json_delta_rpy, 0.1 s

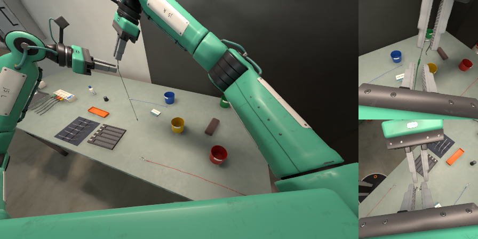R 630 187 1336, -18 52 -83, 89 45 9, 13. L 624 222 1292, 41 -77 -50, -90 -43 -7, 16. Base. Camera 135 -4 1513, 66 -6 -75, -8 -100 0

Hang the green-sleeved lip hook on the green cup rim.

{"right": {"position": {"x": 0.8, "y": -3.9, "z": 0.1}, "rotation": {"roll": -0.1, "pitch": 0.0, "yaw": -0.3}, "grip": 0.09}, "left": {"position": {"x": -5.3, "y": 8.5, "z": 3.4}, "rotation": {"roll": -0.2, "pitch": 0.8, "yaw": 0.9}}}
